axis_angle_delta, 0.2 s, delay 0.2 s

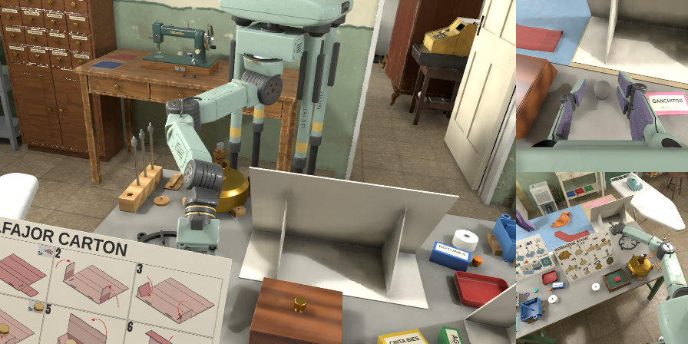R 1031 195 861, 69 31 -66, 40 -92 0, 52. Base. Camera 1593 509 1485, -83 -30 -47, -38 92 7

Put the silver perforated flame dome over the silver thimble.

position: 0.4 0.2 -2.7; rotation: -0.15 -0.96 -0.26 0.1
base: 0.0 0.0 0.0
